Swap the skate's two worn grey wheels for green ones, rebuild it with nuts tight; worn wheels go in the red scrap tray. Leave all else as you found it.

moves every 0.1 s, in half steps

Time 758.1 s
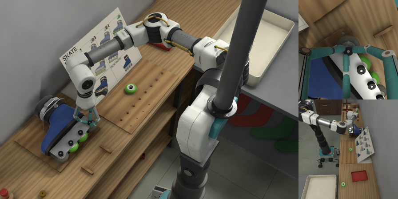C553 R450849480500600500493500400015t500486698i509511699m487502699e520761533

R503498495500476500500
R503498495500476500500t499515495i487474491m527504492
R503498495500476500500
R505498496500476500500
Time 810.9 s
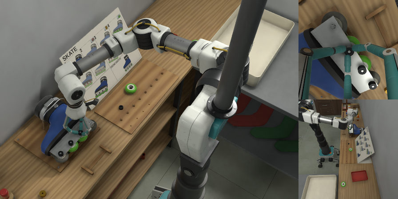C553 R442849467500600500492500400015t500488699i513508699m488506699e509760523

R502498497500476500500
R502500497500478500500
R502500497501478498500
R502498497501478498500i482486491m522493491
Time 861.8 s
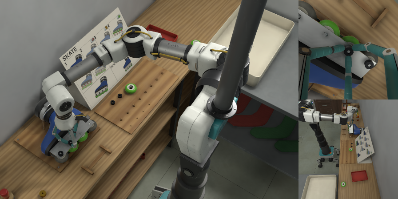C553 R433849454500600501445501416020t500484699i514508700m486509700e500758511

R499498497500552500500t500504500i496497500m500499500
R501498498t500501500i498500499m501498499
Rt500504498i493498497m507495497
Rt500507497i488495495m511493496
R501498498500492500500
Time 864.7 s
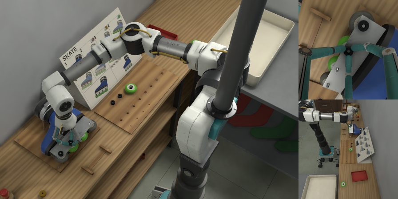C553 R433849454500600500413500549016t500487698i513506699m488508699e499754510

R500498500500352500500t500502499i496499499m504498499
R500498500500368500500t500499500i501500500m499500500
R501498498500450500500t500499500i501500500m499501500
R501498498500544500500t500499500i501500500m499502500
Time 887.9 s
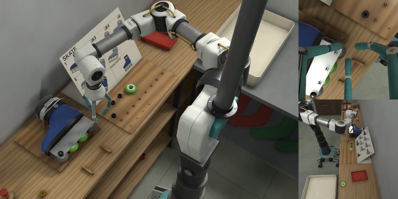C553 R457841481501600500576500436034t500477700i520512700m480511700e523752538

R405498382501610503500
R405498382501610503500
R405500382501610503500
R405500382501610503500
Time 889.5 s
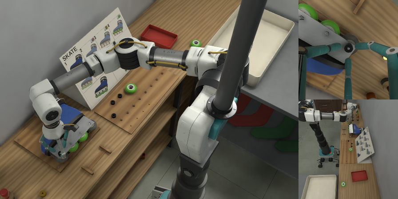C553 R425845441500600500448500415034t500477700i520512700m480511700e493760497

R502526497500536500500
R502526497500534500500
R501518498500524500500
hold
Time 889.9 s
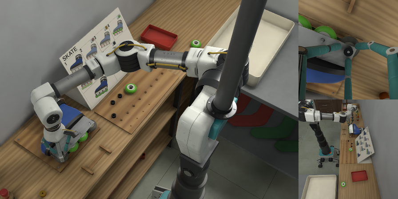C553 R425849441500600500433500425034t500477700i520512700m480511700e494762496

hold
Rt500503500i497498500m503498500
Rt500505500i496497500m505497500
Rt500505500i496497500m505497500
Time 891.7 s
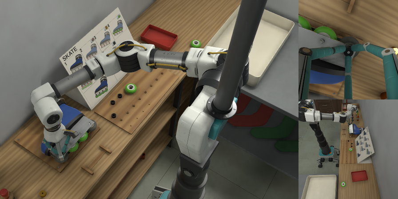C553 R425850441500600500434500425015t500487698i512507699m487507699e494763496

R499498497500456500500
R499498497500454500500
R499498497500460500500
R499498497500468500500i482487492m524491491
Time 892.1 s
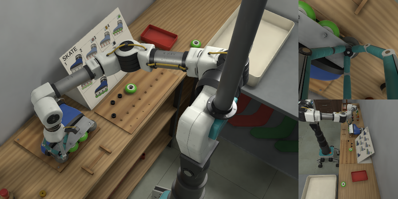C553 R425850441500600500456500410015t500487698i511509699m486504699e494762496

R500498496502474501500
R500498496502476501500t500515495i482484491m524494491
R500498496500476500500
R502498497500476500500t500512496i486484493m522498493
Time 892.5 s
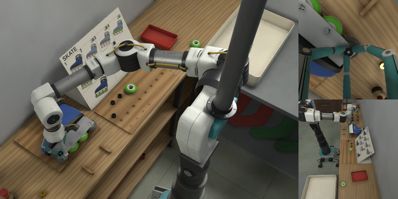C553 R425850441500600501470500405015t500487698i511510699m486503699e493762496

R502498497500476500500t500514495i484483492m524498492
R502498497500476500500t500515495i484481491m525498491
R502498497500478500500i484480491m526499491
R502498497500478500500i485479491m526500491
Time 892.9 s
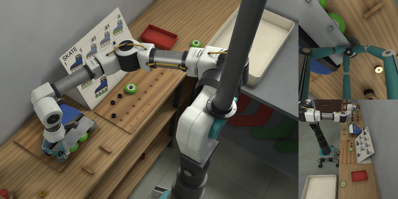C553 R424850441500600500483500401015t500487698i510510699m487502699e493762496

R502498497500476500500
R502498497500476500500i486477491m527502492
R502498497500476500500
R503498495500476500500i487475491m527504492
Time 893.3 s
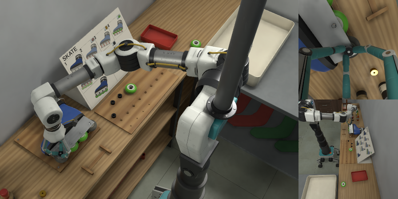C553 R424850441499600500497500400015t500487698i510511699m487501699e493762496

R503498495501476498500i488474491
R503498495501476498500
R505498496501476498500
R505498496500474500500
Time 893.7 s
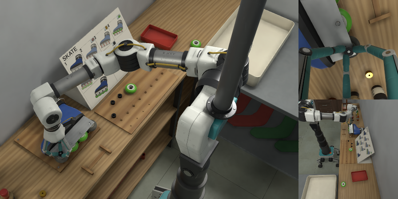C553 R424850441500600500510500401015t500487699i511510699m487502699e493761496

R505498496500474500500
R504500498500476500500
R507500497501476498500t499515495i479485490m522498492
R511500497501476498500i474492490m514491494
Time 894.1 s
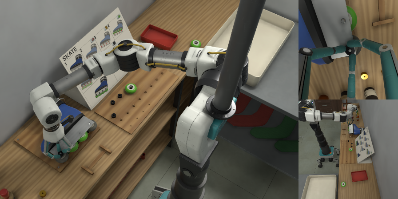C553 R423850441499600500525500403014t500489698i509489694m498515698e493761496

R512498496501476498500i483506496m511482493
R512498496500478500500m510480494
R509498496500484500500
Rt500514495i484507497m511479493
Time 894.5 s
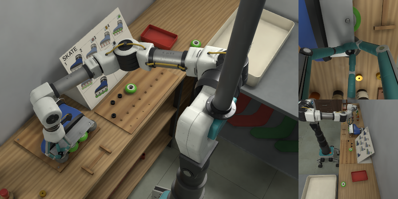C553 R424849441499600500537501407014t500489698i508489694m495514699e493761496

R509500496m512478492
Ri483507497m511477492
Ri483507496m511476492
Rt500511496i490500497m511487494
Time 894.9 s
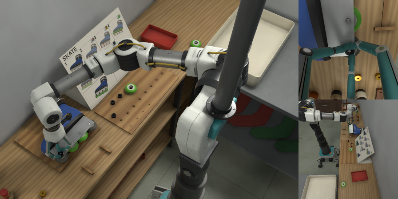C553 R424849441499600500539501408013t500488698i508489694m494512699e493761496

R508498498t500504499i496502499m503494498
R508496498t500500499i500501500m500501500
Rt500499500i501502500m499501500
Rt500499500i502502501m499501500
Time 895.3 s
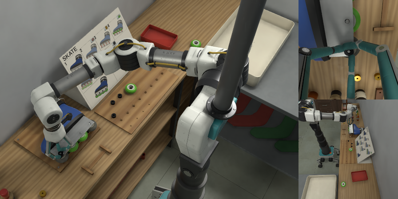C553 R424849441499600500539500408017t500486699i508488694m492514699e493761496

Rt500499500i503503501
Rt500496500i507508502m494502500
Rt500489500i515515503m488501500
Rt500489500i517518504m489499500
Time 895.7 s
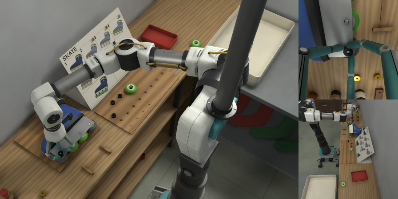C553 R425849441499600500538500408027t500479699i517497696m486515699e493761496

Rt500495500i507517503m493498500
Rt500501501i499509502
Ri496503501m499499500
hold
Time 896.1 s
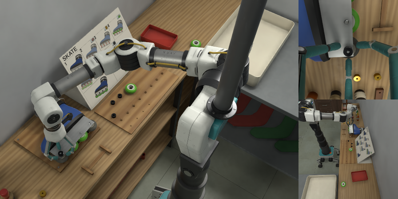C553 R425849441500600500538500408038t500475700i523512700m479513700e493761496

hold
Ri499500500
hold
R500498496500502500500
R500498496500512500500
R499498497500526500500
R501498498500548500500
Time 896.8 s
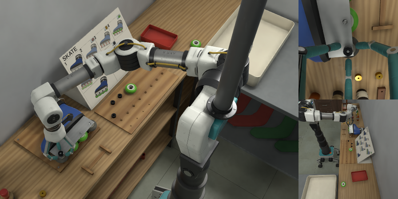C553 R425849441500600500533500405037t500475700i522512700m479513700e493761496

R501498498500566500500
R501500498500586500500
R501500498500596500500
R501500498500594500500
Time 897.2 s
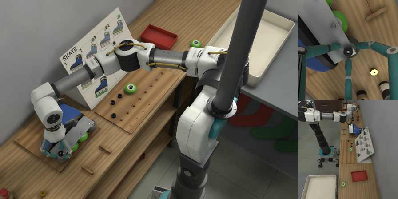C553 R425849441500600500487500401037t500475700i522512700m479513700e493762496

R501498498500584500500
R502498497500566500500
R499498497500546500500t500504500i497499500m502498500
R499498497500526500500t500506500i495497500m504497500
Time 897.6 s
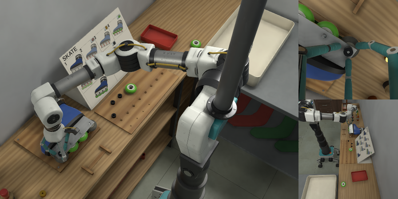C553 R425849441500600500446500416035t500477700i521512700m479512700e494762496

Rt500506500i495497500m504497500
Rt500506500i495497500m504497500
Rt500506500i495497500m504498500
Rt500506500i495497500m504498500
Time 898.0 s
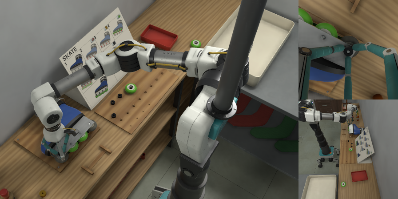C553 R424849441500600500442500418021t500484700i514508700m485509699e494762496

Rt500501499i495497500m504498500
Ri499500499m504497500
Rt500507498i494496497m505497498
Rt500514496i486492494m512494495
Rt500516495i483491494m514492494
R502498497i484490494
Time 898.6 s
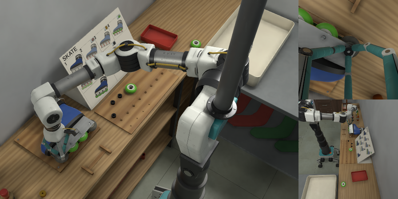C553 R425849441500600500442500418016t500486699i513508700m488507699e494762496

Rt500513496
hold
hold
R500500496500484500500
R500500496500468500500
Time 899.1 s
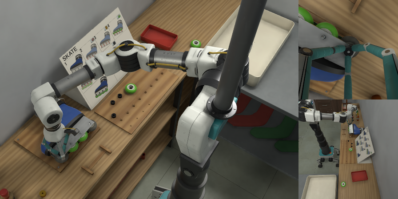C553 R425849441500600500446500416016t500486699i512508699m487506699e494762496

R500500496500456500500
R502500497502454501500t500515495i483488493m517493493
R502500497502460501500t500517494i482486492m520493492
R502500497500468500500t500518494i480485491m522492491
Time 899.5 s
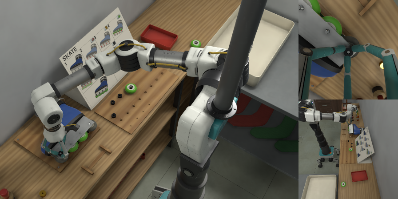C553 R425849441499600500469500405015t500487699i512508699m487506699e494762496

R500500496501474498500i480484491
R500500496501478498500m522492491
R500500496500478500500
R502500497500478500500
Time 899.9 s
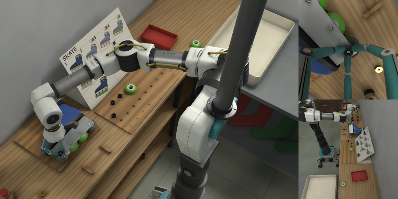C553 R424849441500600500483500401015t500487699i512508699m487506699e493762496

R502500497500476500500i480484491m522493492
R502500497500476500500
R502500497500476500500
R502500497500478500500
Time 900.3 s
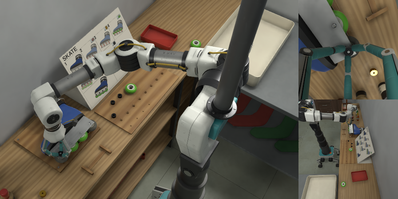C553 R424849441500600500498500400015t500487699i512507699m487506699e493761496

R502500497500478500500
R502500497500478500500
R502500497500476500500
R502500497500476500500
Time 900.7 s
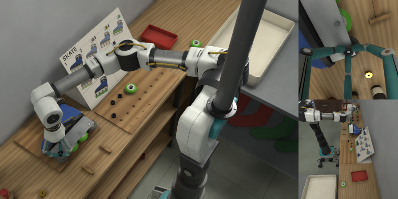C553 R424849441500600500511500401015t500487699i512507700m488506699e493761496

R502500497500476500500m522493491
R502500497500478500500
R502500497501478498500
R502500497501478498500
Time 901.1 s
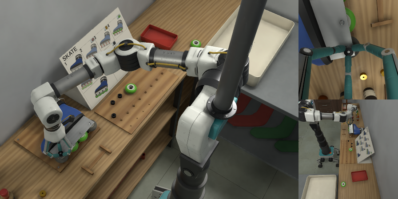C553 R424849441500600500525500403015t500487699i513507700m488507699e493761496

R502500497502476501500
R504500498502476501500
R504500498500476500500
R504500498500478500500
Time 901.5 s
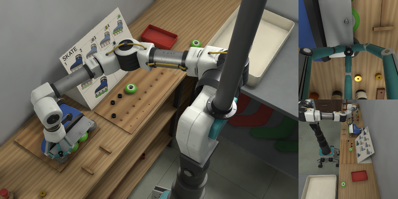C553 R424849441500600500538500408015t500487699i513507700m488507699e493761496

R504500498500478500500
R504500498500478500500
hold
R502500497501492498500
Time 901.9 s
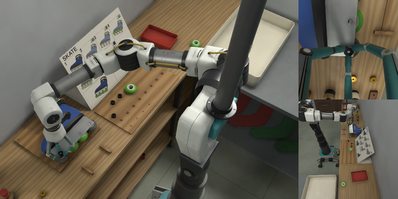C553 R424849441499600500549500413015t500487699i513507700m488507699e493761496

hold
hold
R504500498500500500500
hold
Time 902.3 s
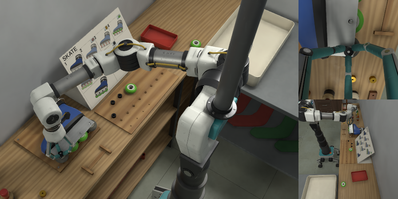C553 R424849441500600500549500413015t500487699i513507700m488507699e493760496

hold
R504498498500454500500t500516494i480485490m521493492
R504496498500408500500t500515495i482486491m519494493
R504496498500374500500t500514496i483487492m518495494
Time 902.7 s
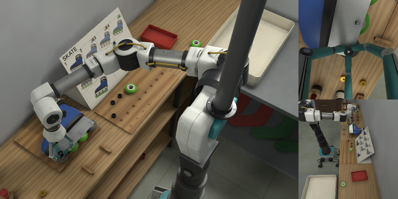C553 R424849441500600500574500433015t500486699i513507699m488507699e493760496

R504496498500366500500m517495494
R504496498500362500500t500513496i484488493m516496494
R503496499500362500500m515496495
R503496499503362499500i484489493
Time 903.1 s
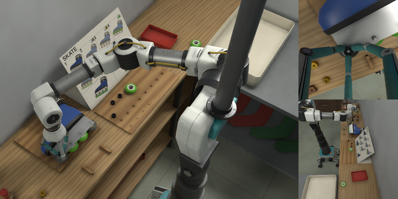C553 R424849441500600500600500508016t500486700i513506700m488507699e493759496

R503496499502362501500
R503496499502362501500
R503496499500362500500
R502496501501362498500
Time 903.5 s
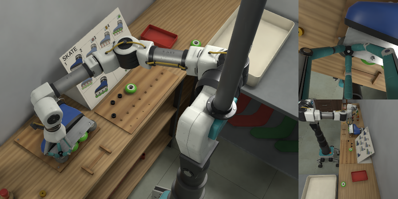C553 R425849441500600500561500579016t500486700i513507700m488507699e493758496

R500496500501362498500
R500496500500362500500t500512496i485490493m514495495
R500496500500362500500
R500496500500362500500
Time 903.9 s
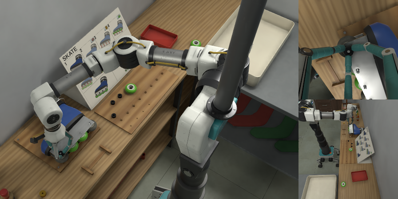C553 R425849441500600500483500599016t500486700i513507699m488507699e492757496

R501496498500362500500i485489494
R501496498500364500500
R501496498500364500500m514495495
R499496497500362500500
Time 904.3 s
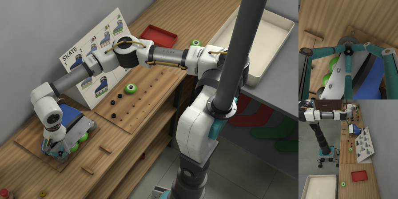C553 R425849441500600500416500555016t500486700i513507700m488507699e492757496

R499496497500362500500t500509497i488492495m510496496
R499496497500362500500t500503499i496497499m504499499
R499496497500378500500t500499500i501500500m500501500
R501498498500458500500t500499500i502500500m499501500
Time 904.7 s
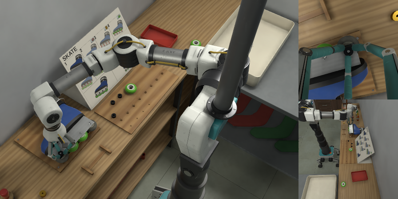C553 R424849441500600500402500481019t500485700i514508700m486508699e492756496

R502498497500550500500t500499500i502501500m499501500
R502498497500616500500t500498500i502501500m499501500
R502498497500642500500t500496500i503502500m497502500
R502498497500648500500i502501500m498501500
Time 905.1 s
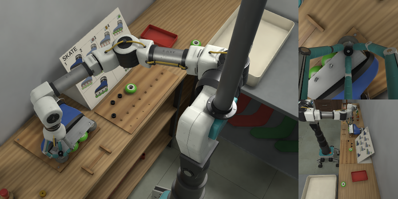C553 R425849441500600500410500543025t500481700i517509700m484509699e492756496

R501500498500648500500m499501500
R501500498502648501500m499500500
R501500498502648501500
R499498497500648500500
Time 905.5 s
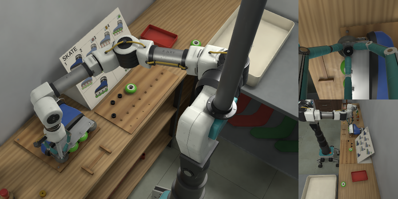C553 R425849441500600500476500597027t500480700i518509700m483509699e492757496

R499498497500648500500
R501498498500648500500
R502498497502648501500
R502498497502650501500
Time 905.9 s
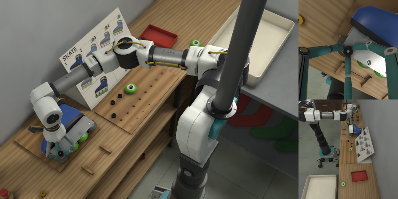C553 R425849441500600500561500580027t500480700i518509700m483509699e492757496

R501498498500650500500
R501498498499648502500
R501498498499648502500
R502498497500648500500
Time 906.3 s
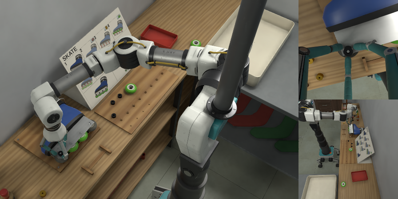C553 R425849441499600500600501503027t500480700i518509700m483509699e493758496

R502498497500648500500
R501498498500648500500
R501498498500648500500
R501498498500650500500
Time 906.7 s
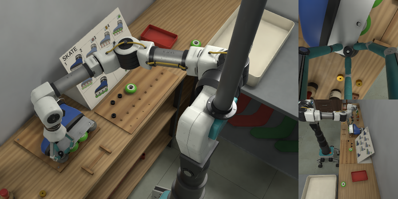C553 R425849441500600500565500424027t500480700i518509700m483509699e493759496

R499498497500650500500
R499498497500648500500
R501498498500648500500t500504500i496499500m503499500
R502500497500648500500t500506500i494498500m504498500
